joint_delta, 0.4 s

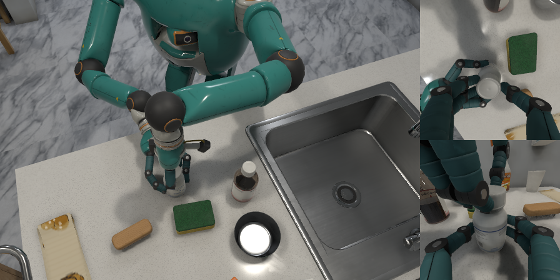R joints 80 14 -45 90 17 -43 122, 602 224 38, 63 74 -25, 76 -65 0, 44, tips 0 -30 145, 12 31 146, -12 31 146. L joints 120 61 -74 71 -79 101 61, 605 227 101, 1 0 -100, 92 39 0, 34, tips 0 25 145, 12 -25 146, -12 -27 146. Torso joints 395. Camera 905 431 809, -50 -19 -84, -40 92 3

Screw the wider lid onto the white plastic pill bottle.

R501500500499501501499486t500523493i500480495m500480495 L484491528497480513001485t500478492i500517495m500519494
